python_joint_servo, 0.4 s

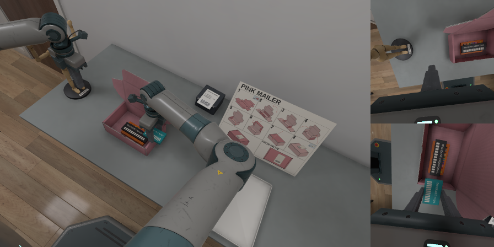R joints 73 17 -94 87 74 -81 -19, 606 -28 128, -1 0 -100, 100 1 -1, 54. L joints 61 51 -63 102 73 -97 44, 595 335 221, 0 0 -100, -3 -100 0, 0. Torso joints 826. Base. Camera 239 -290 918, 51 19 -84, 48 -87 10
right.servo_j([1.269, 0.295, -1.640, 1.516, 1.288, -1.406, -0.323])
right.gripper.move(0.054)
left.servo_j([1.064, 0.887, -1.107, 1.783, 1.270, -1.687, 0.774])
left.gripper.move(0.000)
torso.move(0.826)
base.move(0.000, 0.000, 0.000)

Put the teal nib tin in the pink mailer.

right.servo_j([1.233, 0.031, -1.646, 1.254, 1.270, -1.386, -0.282])
right.gripper.move(0.044)
left.servo_j([1.065, 0.886, -1.106, 1.784, 1.271, -1.688, 0.776])
